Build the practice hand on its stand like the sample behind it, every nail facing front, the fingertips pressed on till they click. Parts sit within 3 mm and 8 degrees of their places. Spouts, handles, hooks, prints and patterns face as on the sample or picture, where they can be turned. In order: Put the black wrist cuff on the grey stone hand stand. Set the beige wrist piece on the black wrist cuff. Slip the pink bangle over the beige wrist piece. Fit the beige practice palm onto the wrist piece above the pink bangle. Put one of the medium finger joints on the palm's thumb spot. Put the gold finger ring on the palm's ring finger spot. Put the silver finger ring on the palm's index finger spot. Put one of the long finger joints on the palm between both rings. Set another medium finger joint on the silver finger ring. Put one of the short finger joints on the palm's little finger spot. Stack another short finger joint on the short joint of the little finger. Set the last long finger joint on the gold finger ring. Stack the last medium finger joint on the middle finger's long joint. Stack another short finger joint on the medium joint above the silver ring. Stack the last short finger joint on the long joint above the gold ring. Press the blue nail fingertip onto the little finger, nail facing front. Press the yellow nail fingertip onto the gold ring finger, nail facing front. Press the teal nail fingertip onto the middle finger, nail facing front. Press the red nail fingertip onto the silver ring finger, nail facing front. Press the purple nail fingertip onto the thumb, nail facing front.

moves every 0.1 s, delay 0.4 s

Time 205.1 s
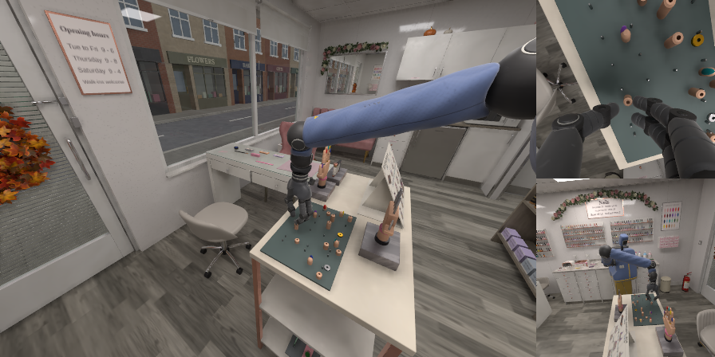C528 R530623399500600500554500416019t500478677i515520678m485521678e605498329

R498503499t500505500i500495500m500495500e501505502
R499500499t500505500i500494500m500495500e501503501
R499500499t500505500i500494500m500495500e500503501
R499500500t500501500i500494500m500495500e500502501
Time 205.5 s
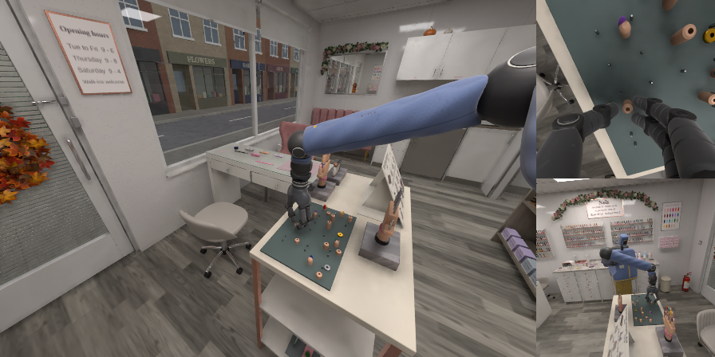C528 R530632399500600500554500416016t500480677i515518678m485519678e605502331

Rt500502499i500498499m500499499
Rt500504498i500498498m500498498
Rm500499499
hold
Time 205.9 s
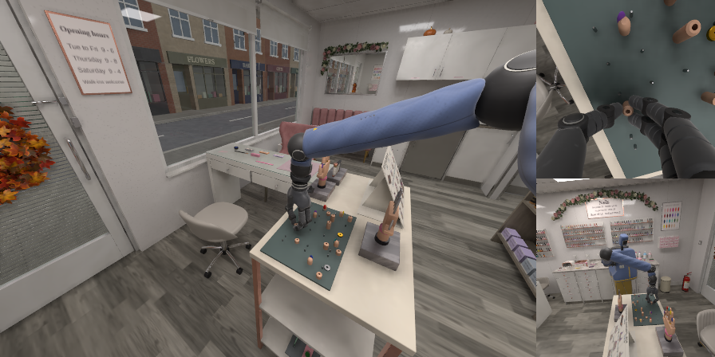C528 R530633399500600500554500416007t500485677i515513679m485514678e605502331

Rt500503499
R499495499
R499487499
R505479496
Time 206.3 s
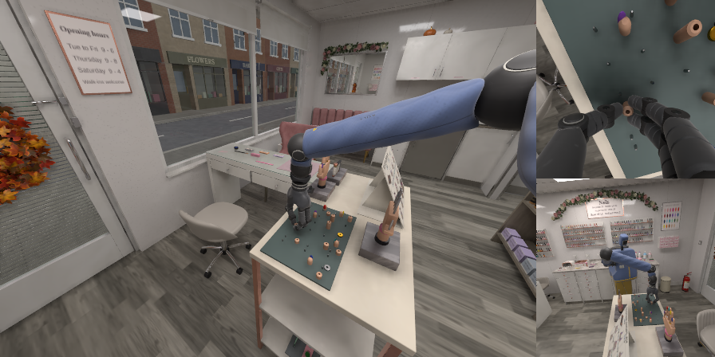C528 R530633399500600500554500416006t500485676i515513678m485514678e605502331

R515474490
R527471484500501501500
R537469478
R542468476500501500500e536480468
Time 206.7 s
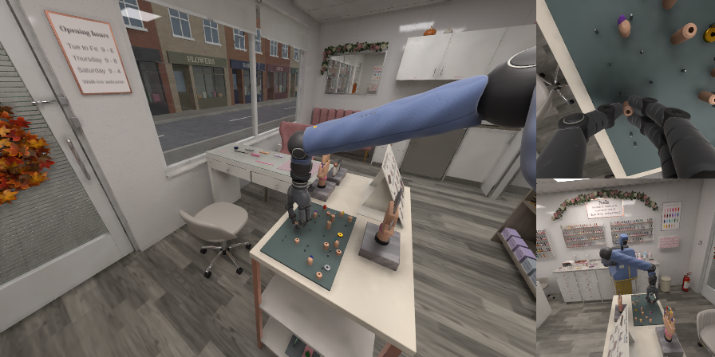C528 R530630399500600500554500416006t500485676i515513678m485514678e605501330

R542469475e533480467
R542468475499501500500e533481465
R543469475499502500500
R544469476
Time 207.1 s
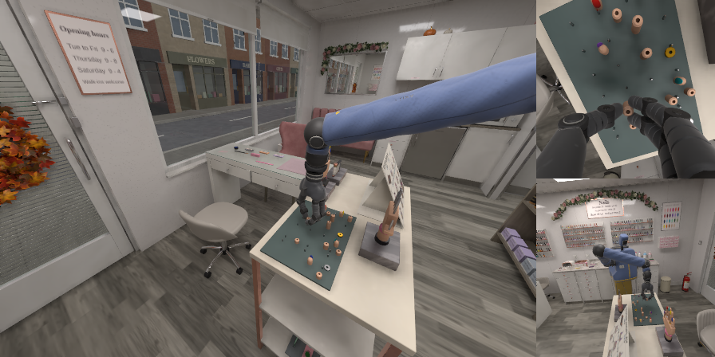C528 R543618392499600501553501415006t500485676i515513678m485514678e616494321

R544469475499501499500
R542469475499501499500e527486461
R543469475e525486459
R543469475499501500500e524488458
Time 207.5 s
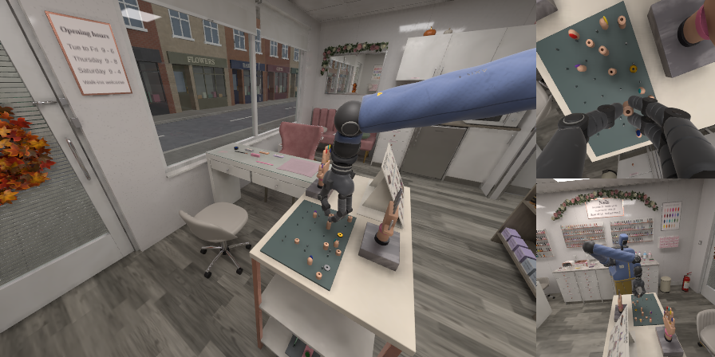C528 R563604381499600501551501414006t500485676i515513678m485514678e634485301

R542470476499501500500
R539473477
R533480481499501499500
R523490486
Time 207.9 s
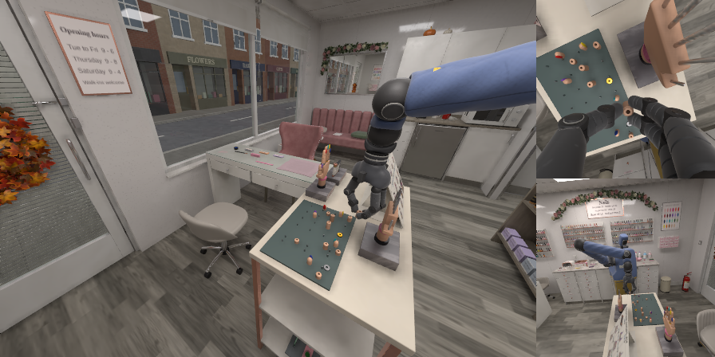C528 R581592370499600501550501413006t500485676i515513678m485514678e646479284

R512500493
R504506497
R500505499
R499502499
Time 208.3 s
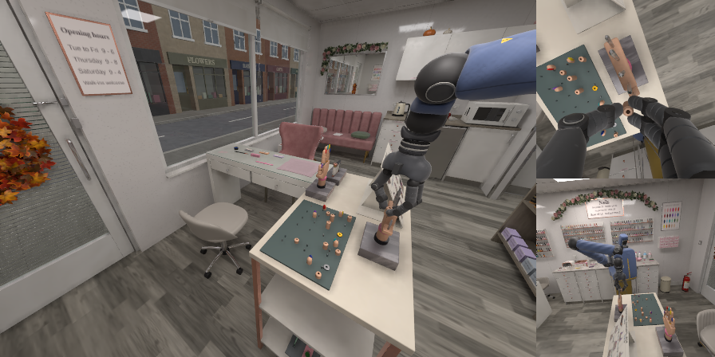C528 R595584363499600501549501413006t500485676i515513678m485514678e652477272

R499500499
R498500499
hold
hold
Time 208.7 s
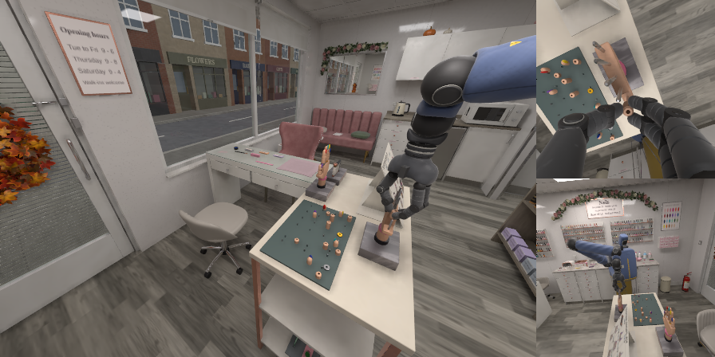C528 R597586362499600500549500413006t500485676i515513678m485514678e654478270

hold
hold
R499499499
R500501499
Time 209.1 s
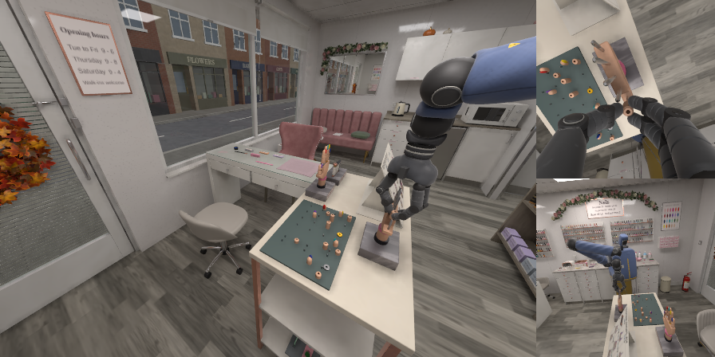C528 R597586362500600500549500413006t500485676i515513678m485514678e654478270

R500503499
R499504500
R498504500
R498504500e501502501
R499504499m500497499
hold
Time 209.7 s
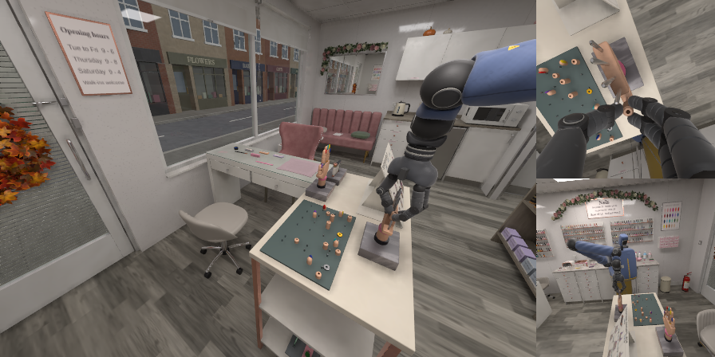C528 R598588362499600500549500413006t500485676i515513678m485514678e655479271

hold
hold
R498508500
R498516500
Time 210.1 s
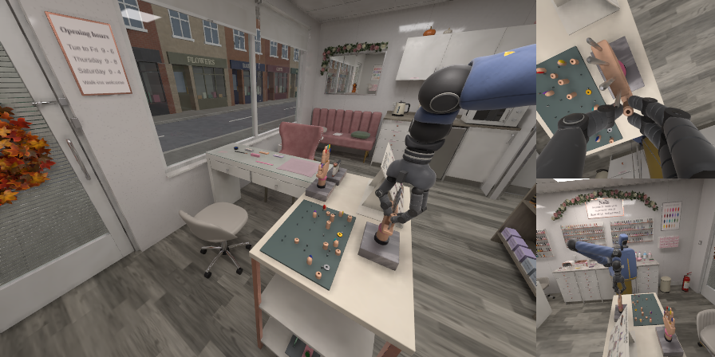C528 R598590362500600500549500413006t500485676i515513678m485514678e655479271

R498518500
R499514499t500502499i500498499m500498499
R499508499t500501500i500499500m500499500
Rt500499500i500501500m500501500
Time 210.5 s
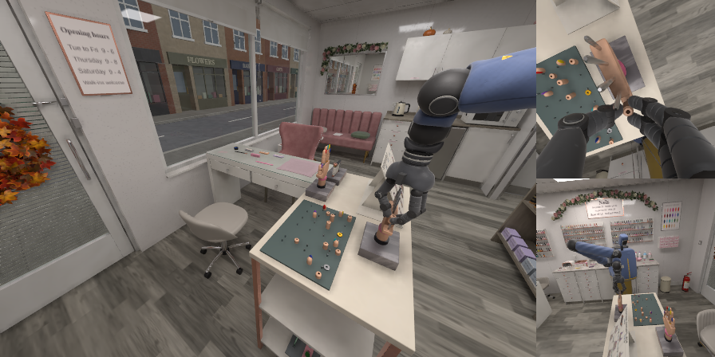C528 R598592362500600500549500413006t500485676i515513678m485514678e655480272

Rt500498500i500502500m500503500
Rt500496500i500504500m500504500
Rt500496500i500504500m500504500
hold
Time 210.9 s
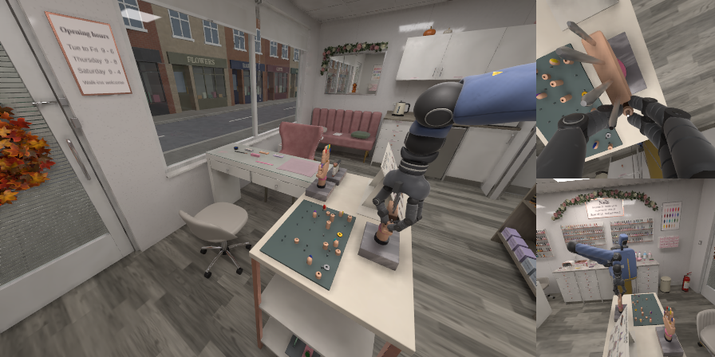C528 R597598362500600500549500413006t500485677i515513678m485514678e656483273

Rt500498500
R498497499t500498500
R498487499
R499477499e497490492
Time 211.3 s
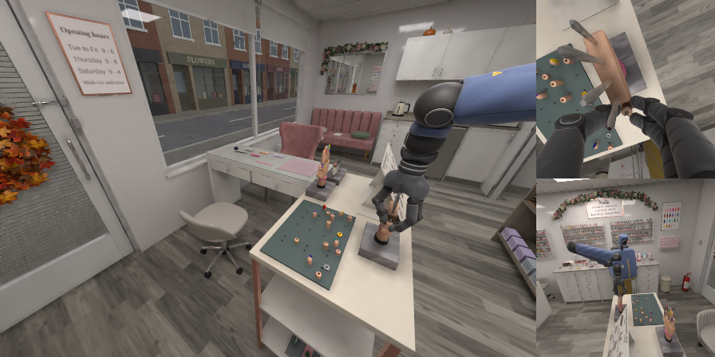C528 R598598362500600500549500413014t500481677i515517678m485518678e657483274

R499473500t500501500e496488492
R498479499t500501500e497491495
R498488500500500500500i500501500
R499495500
hold
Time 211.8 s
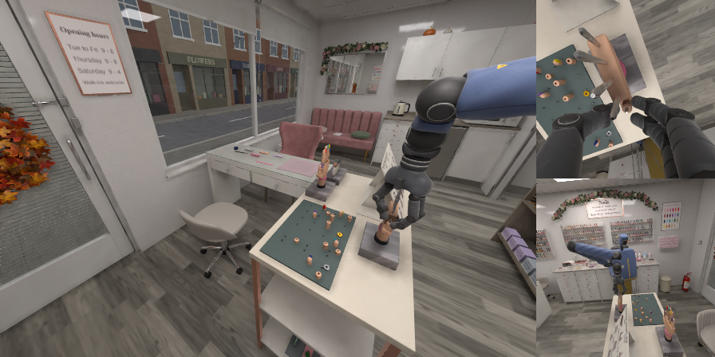C528 R597592362499600500549500413017t500479677i515518678m485519678e655480271

hold
Rt500499500
Rt500490504i500510503m500510503
Rt500467507i500533506m500533506
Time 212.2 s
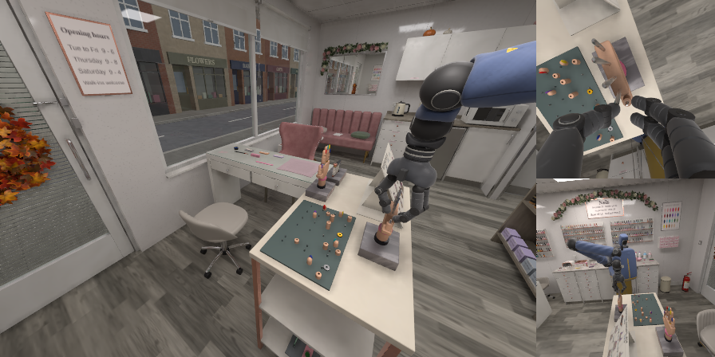C528 R598588362499600500549500413017t500480677i515519678m485519678e655479270

Rt500446504i500550504m500550504
Rt500441496i500559496m500559496
Rt500461493m500542493
Rt500480494i500523494m500523494
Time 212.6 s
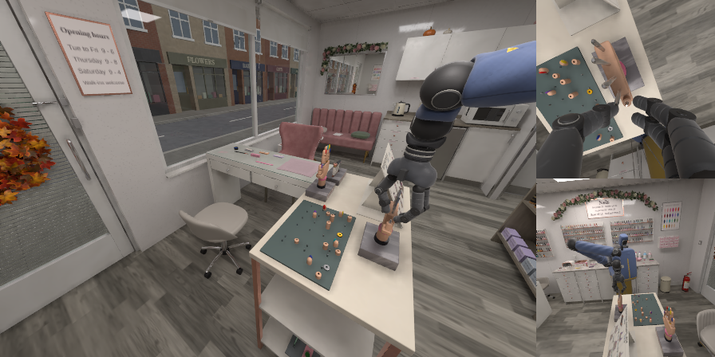C528 R598588362499600500549500413028t500474679i515524680m485524680e655479270

hold
hold
R498488500t500503500i500496500m500496500
R495479503t500512500i500488500m500488500
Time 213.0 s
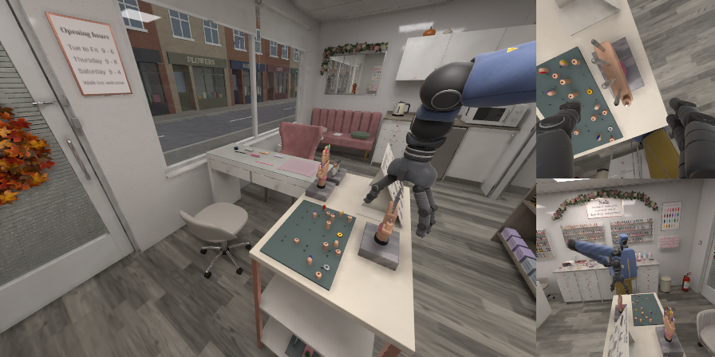C528 R598588362499600500549500413151t500412678i515586680m485586679e655479270

R488480511500502500500i500488500m500488500
R481489519500504500500t500510499i500489499m500489499
R477498525500506499500t500507500i500489500m500489500
R476505526500507499500t500506500i500489500m500488500e480501529
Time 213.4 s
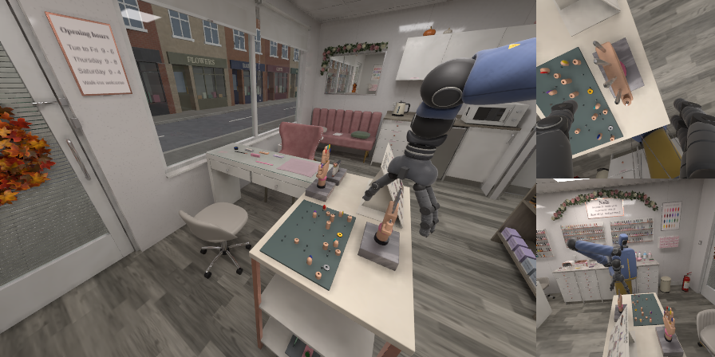C528 R597585362499600500549500413152t500411677i515587678m485587678e654478270

R476508525500508500500t500506500i500488500m500487500e482504529
R477509524500509500500t500507499i500488500m500488500e484507529
R478512524501508500500t500508499i500488500m500488500e485510529
R478516523501508500500t500508500i500488500m500488500
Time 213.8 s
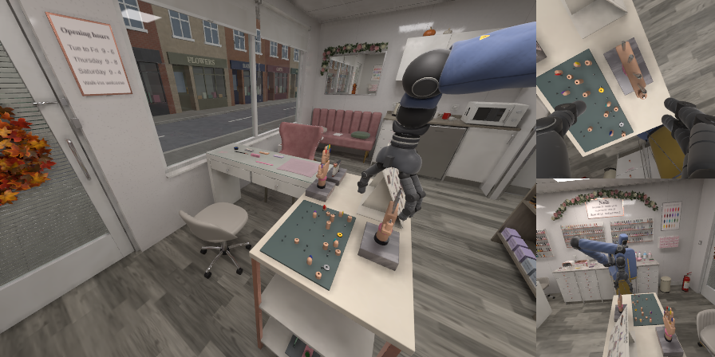C528 R590582371500600500543500410124t500424677i515571678m485571678e648476277

R480520521501507500500t500509500i500488500m500488499
R482523519501506500500t500509500i500488494m500488493
R487527513501504500500t500510500i500488489m500488488
R491531508t500510500i500487483m500487484
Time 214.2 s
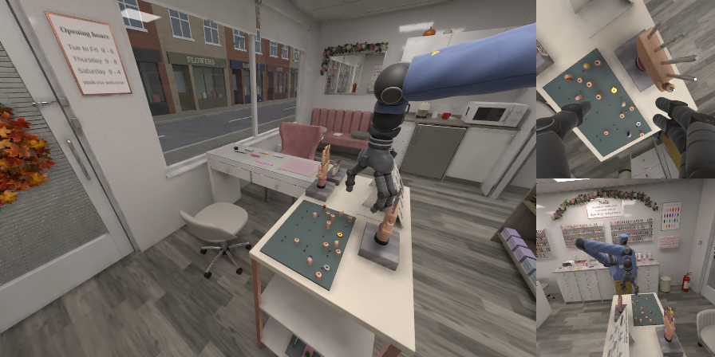C528 R581587381500600499532500405100t500433676i515556678m485556678e640477289

R495533504t500510499i500489488m500489489
R497534501t500512492i500490493m500490494e502519513
R498535499500500500500t500512486i500490498m500491498
R499534499t500512484i500494499m500494499
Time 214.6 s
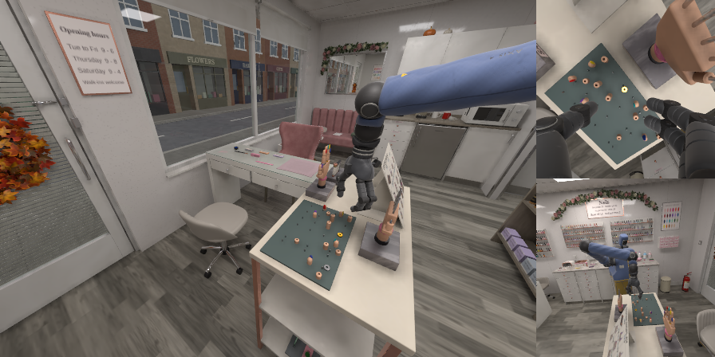C528 R575598388500600500524500403072t500444677i515540670m485539669e636483299

R499534499t500511490i500495500m500495500
R499533499t500508495i500497500
R498527499t500506499
R499519499t500505500m500499500
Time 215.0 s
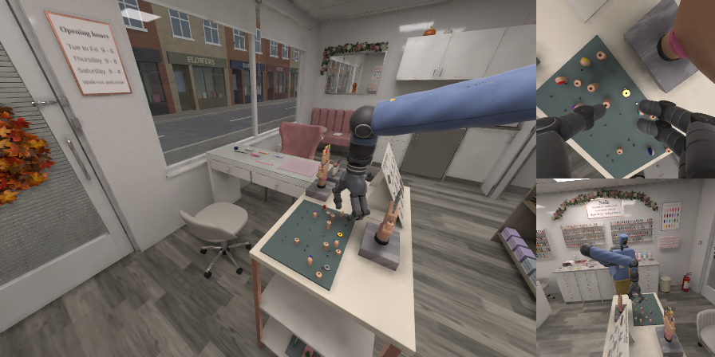C528 R574613389500600500524500403044t500460666i515527660m485527660e636491305

R499510499t500506500e500506504
R499504499t500504499m500499499
Ri500499499
Rt500499500i500499500m500499500
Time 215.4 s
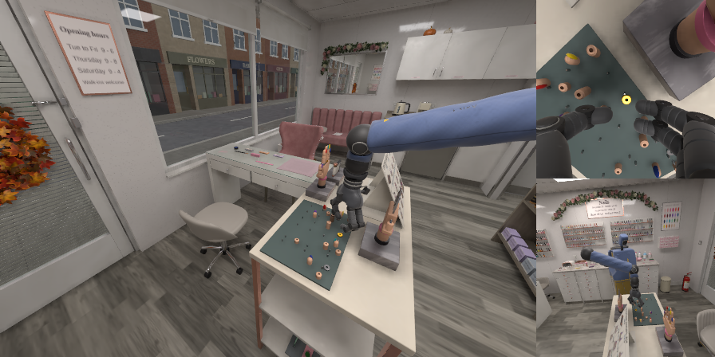C528 R574627389500600500524500403029t500471659i515523660m485523660e638500309

Rt500501500i500498500m500499500
Rt500501500m500499500
R498500499t500501500i500501500m500501500
R498506499i500501500
R498514499
R498520500
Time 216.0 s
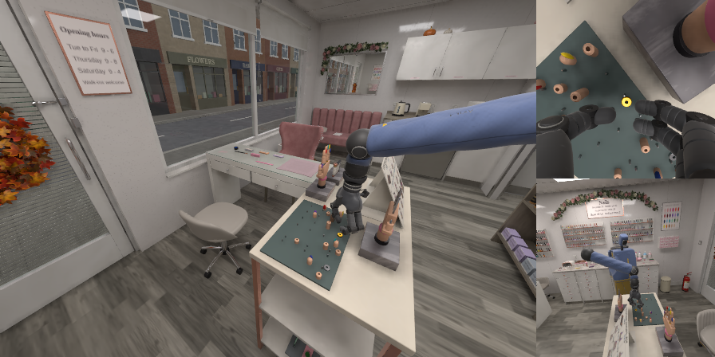C528 R574628389500600500524500403024t500475658i515522660m485522660e638500309

R499521500
R499518499
R499512499t500504500i500496500m500496500
R498507499t500505500i500495500
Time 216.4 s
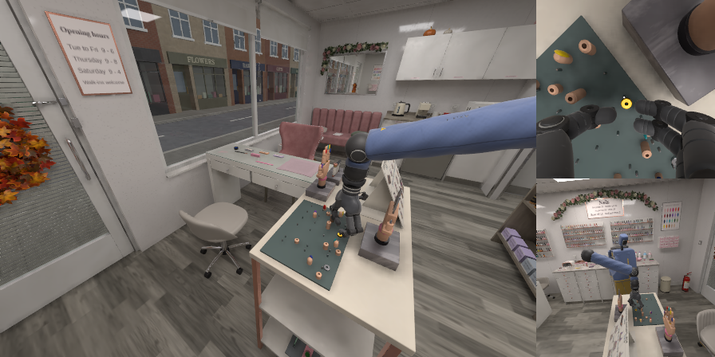C528 R574633389500600500524500403024t500475658i515522660m485523660e638503311

R498503499m500495500
Rt500503500i500495500m500495500
R499500500t500503500i500495500m500495500
Rt500503500i500495500m500495500
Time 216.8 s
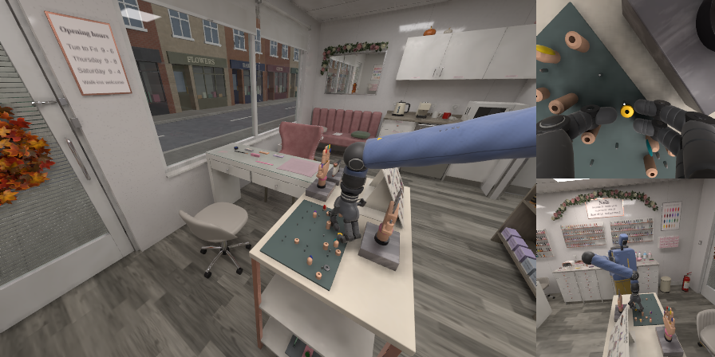C528 R574639389500600500524500403021t500477658i515521660m485521660e639507313

Rt500498500i500501500m500495500
R499499499m500495500
Rt500501500i500498499m500500499
hold
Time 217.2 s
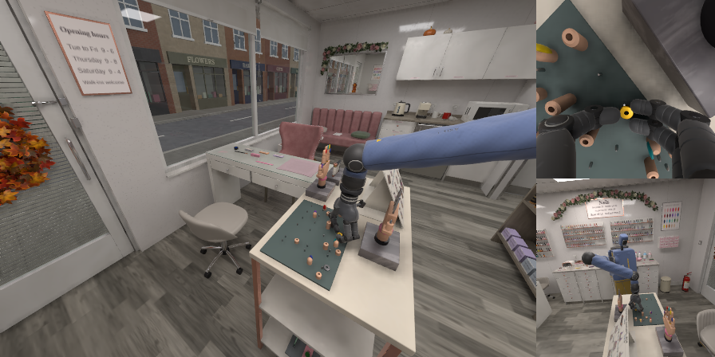C528 R574640389500600500524500403011t500481658i515516660m485515660e639508313

Rt500503499m500501500
Ri500497499
hold
hold
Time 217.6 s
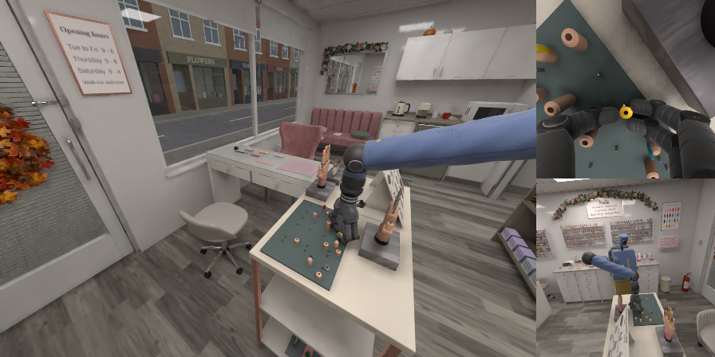C528 R574640389500600500524500403011t500481658i515515660m485512659e639508313

R499486499
R499471499e497483493
R498454500t500502500
R498444500m500499499
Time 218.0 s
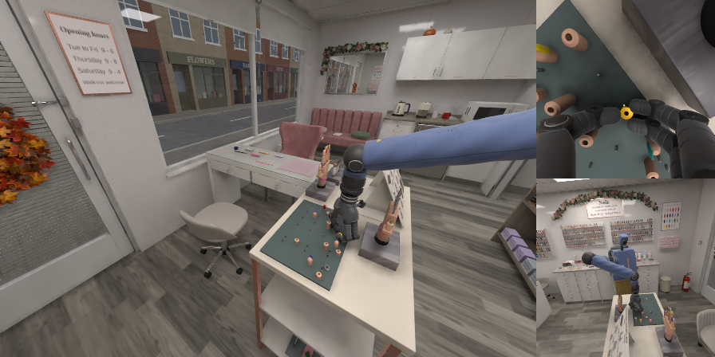C528 R574640389500600500524500403009t500482658i515514660m485513659e639508313

R499440500
R499440499e493469484
R499440499
R499440499
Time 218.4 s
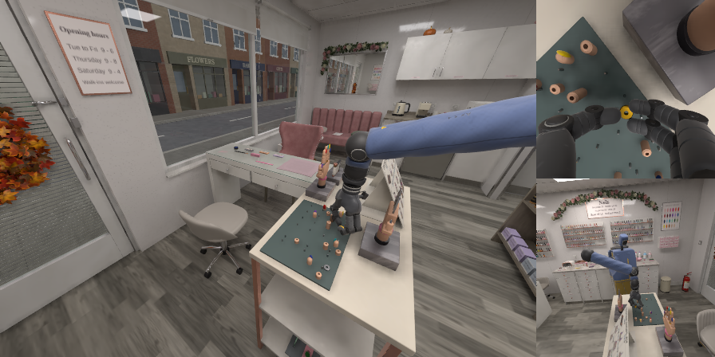C528 R574624389500600500525500403009t500482658i515514660m485513660e638498308

R500443499
R502446499500500499500e490474486
R506457497500498499500e492477486
R510469496500495500500e494478485
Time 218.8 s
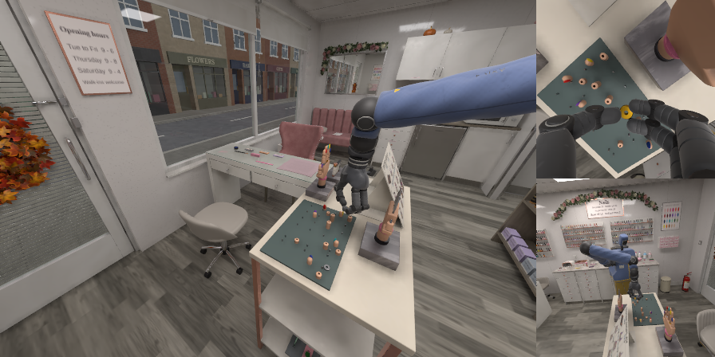C528 R574599389500600500525500403009t500482659i515514660m485513659e636485301

R514479495499489500500e497483485
R515484494500483500500e499488487
R516488494500480499500
R517490494500480499500
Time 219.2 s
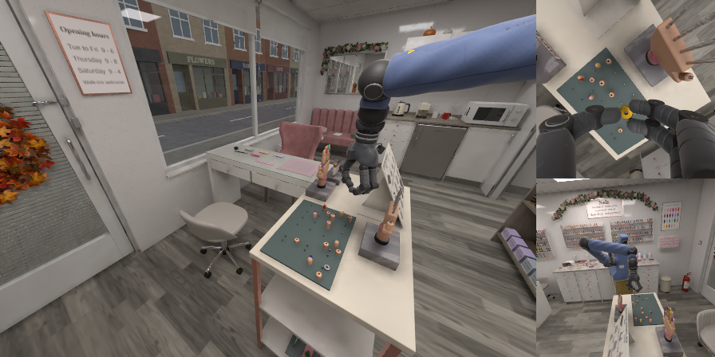C528 R576583388500600501526501404009t500482659i515514660m485513659e633477296

R517491493500480500500
R518493492500480500500
R519494493500480499500
R519494493500480499500
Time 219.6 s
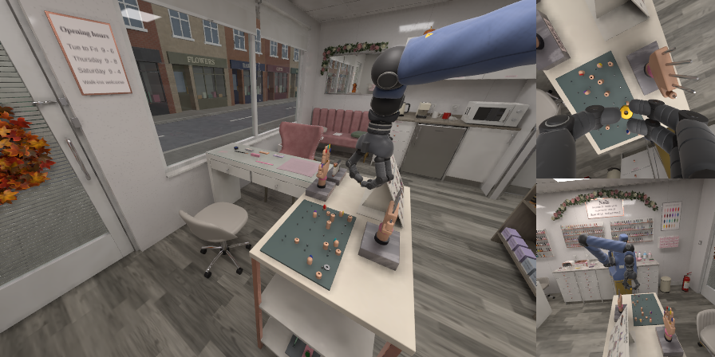C528 R584576386500600501552500414009t500482659i515514660m485513659e633469287

R518494493500480500500
R518495493500480500500e504494488
R518495493500481499500
R519495492500480499500
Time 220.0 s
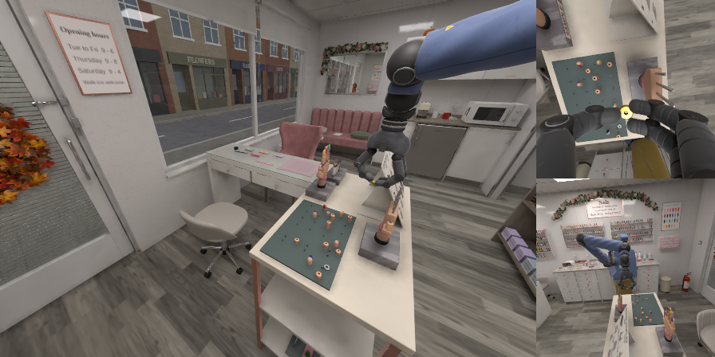C528 R592574383500600500572500430009t500482659i515514660m485513659e635467283

R519495493500481500500
R519496493500483500500
R515499494500489499500
R511501495
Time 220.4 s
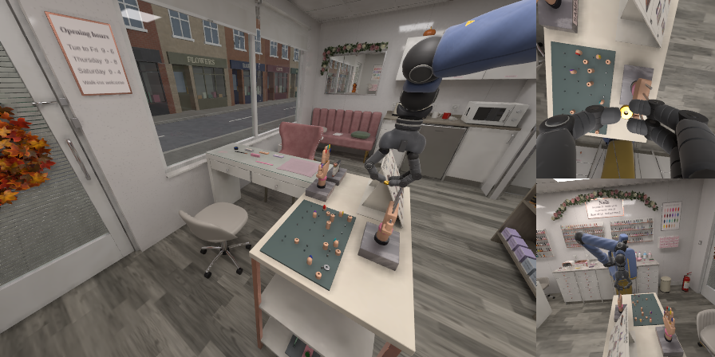C528 R600573381500600500589500454009t500482659i515514660m485513659e636465277

R505501497
R501501499
R499501499
hold
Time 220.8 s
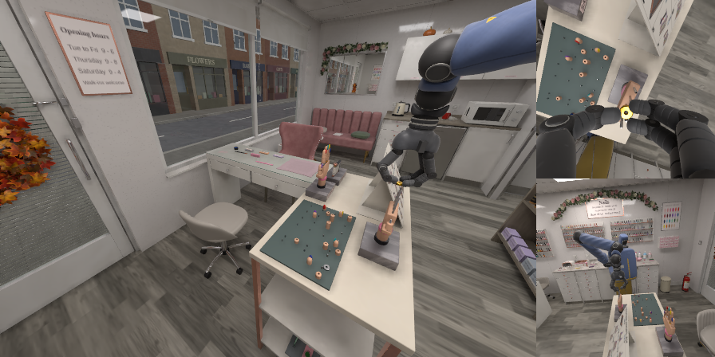C528 R607572378500600500596500473009t500482659i515514660m485513659e638463273

hold
hold
hold
R498499500
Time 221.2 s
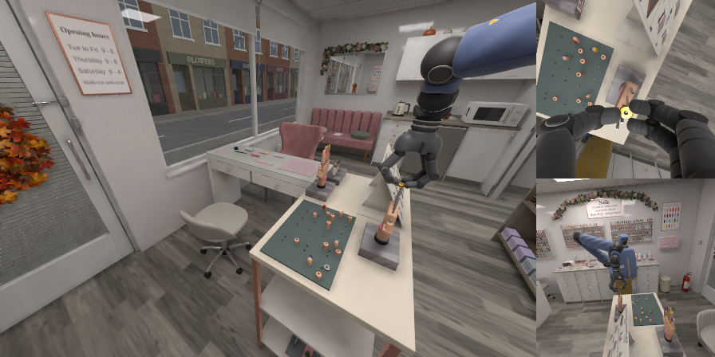C528 R609573378500600500596500473009t500482659i515514660m485513659e639464272

hold
hold
R498498499
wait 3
R499501498
R500502498
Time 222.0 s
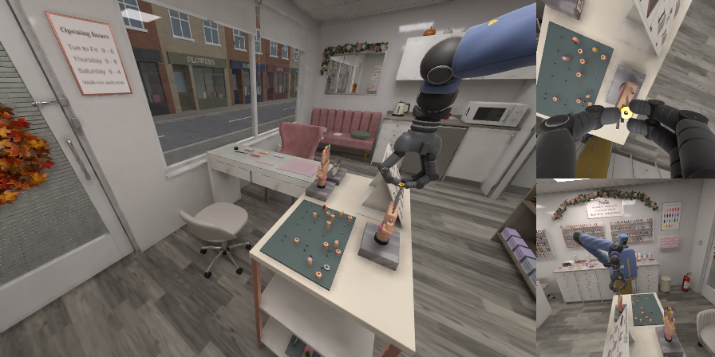C528 R608573378500600500596500473009t500482659i515514660m485513659e639464272

R500503498
R499504499500500501500e510511503
R499505499e513514504
R499505499500500500500e511514505
R499504499e507509504
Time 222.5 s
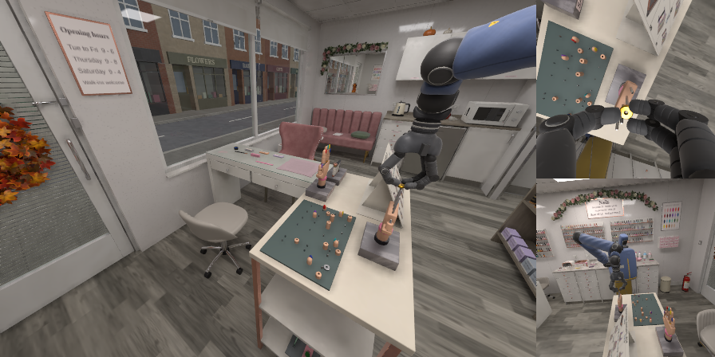C528 R609574378501600500596500473009t500482659i515514660m485513659e640464272

R498503499
hold
hold
hold
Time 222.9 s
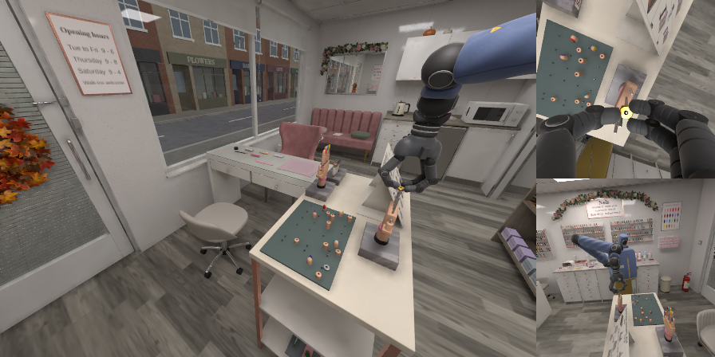C528 R609577377500600501596500473009t500482659i515514660m485513659e643468273

R499502499500507500500
R499506500500515500500
R499508500500518500500
R499507500500517499500
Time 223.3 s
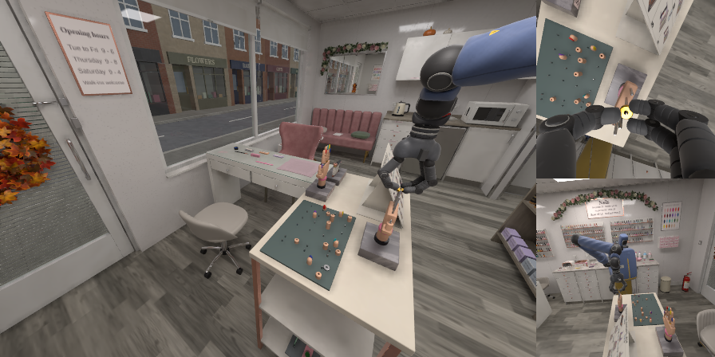C528 R609578377500600500596500473009t500482659i515514660m485513659e644469273

R498510499500514499500
R498515499500509500500
R499520500500504500500
R499522500
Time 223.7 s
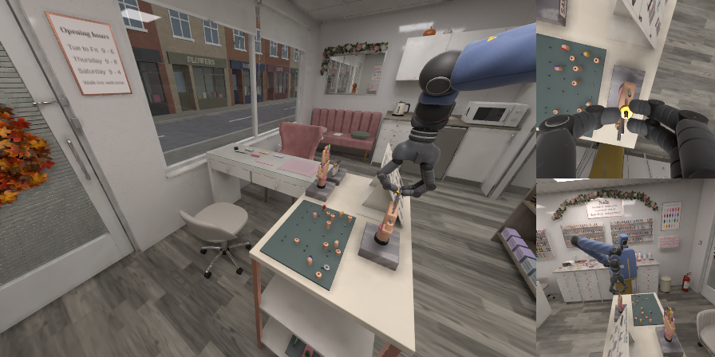C528 R609581378500600500589500455009t500482659i515514660m485513659e646472274

R498520499
R498515499i500499500e503508504
R498508499t500501500
R498502499t500499500i500501500m500501500
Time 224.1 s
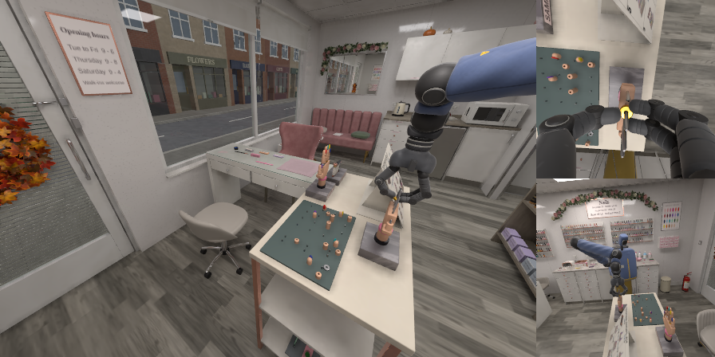C528 R609588378500600500583500445009t500482659i515514660m485513659e648476277

Rt500497500i500502499m500503500
Rt500496500i500504499m500504500
Rt500496500i500505500m500505500
Rt500498500m500505500
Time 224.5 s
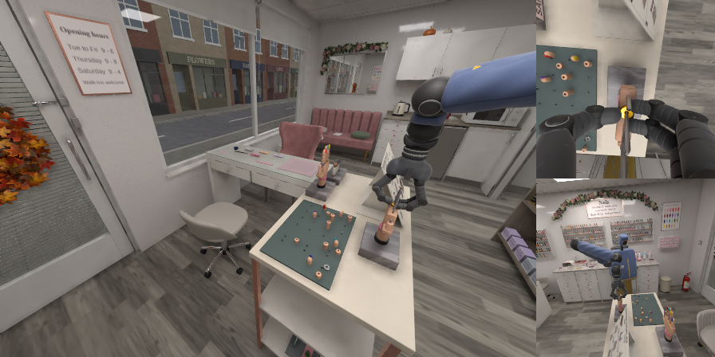C528 R609593378501600500583500445009t500482658i515514661m485513659e649478278

R498496499m500503501
R499486499m500502501
R499472500
R498456500t500501500
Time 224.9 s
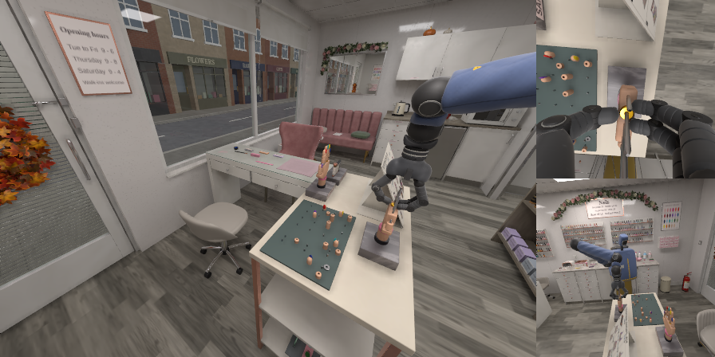C528 R609594377501600500583500445017t500478659i515518660m485517659e649478278

R498446499e486477489
R498443499e483475489
R498445499e482476491
R495454498e484481494
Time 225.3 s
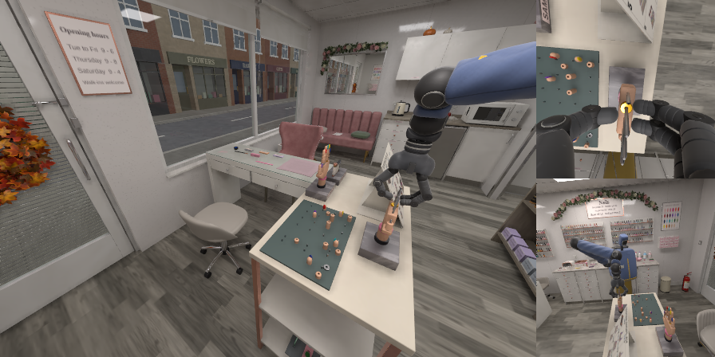C528 R609586378500600500583500445019t500478659i515520660m485520660e648476277

R489468495500501500500e482480493
R479492491500504500500e486485495
R469513487500508499500t500497500i500503500m500503500e497497500
R464531484500511500500e508511508
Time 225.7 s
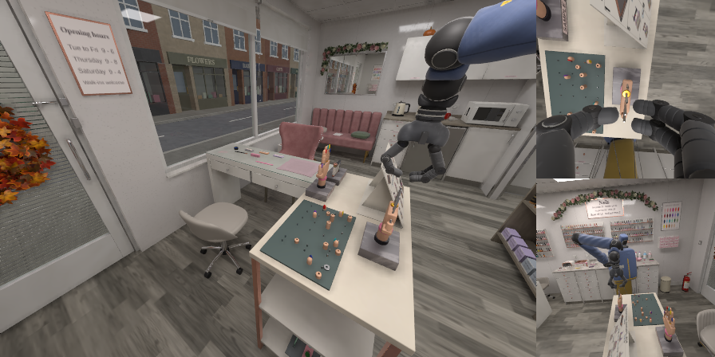C528 R609564378500600501583500445018t500479658i515520660m485520660e642466272

R464539484500512500500
R465542484500513501500
R463543484500513501500
R463543484500513501500
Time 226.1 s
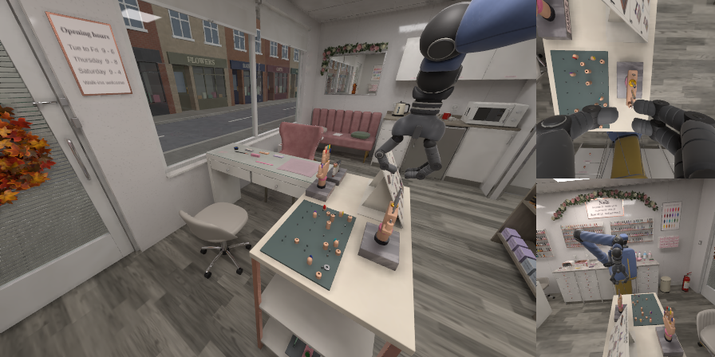C528 R600563374501600501579499438021t500477659i515521660m485521660e637460269

R463542484500513501500e505520521
R464542484500513501500
R464542484500513501500
R465542484500512501500
